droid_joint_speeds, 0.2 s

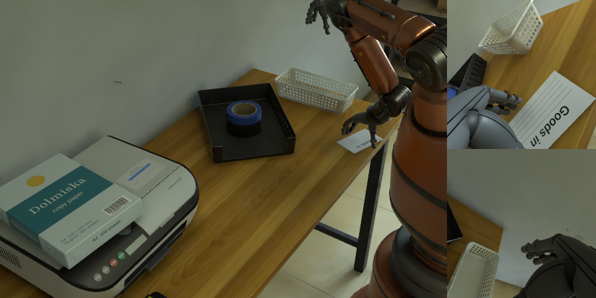R joints -39 60 -25 81 -35 20 55, 609 51 293, 0 0 -100, 100 0 0, 81, tips 13 -10 103, 18 89 104, 3 90 105, -11 90 102. L joints -3 82 3 128 24 -72 -15, 346 60 27, 1 -1 -100, -99 -11 -1, 81, tips 13 11 103, 17 -89 104, 4 -90 105, -10 -90 102. Torso joints 216. Camera -659 1043 962, 73 -37 -58, -47 -88 -3

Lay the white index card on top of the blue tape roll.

[0.00, 0.00, 0.00, 0.00, 0.00, 0.00, 0.00, 0.00, 0.000, 0.000, 0.000, 0.000, 0.000, 0.000, 0.000, 0.000, 0.000, 0.000, 0.000, 0.000, 0.01, 0.01, 0.00, -0.06, 0.00, 0.09, -0.02, 0.00, 0.000, 0.000, 0.000, 0.000, 0.000, 0.000, 0.000, 0.000, 0.000, 0.000, 0.000, 0.000, 0.000]
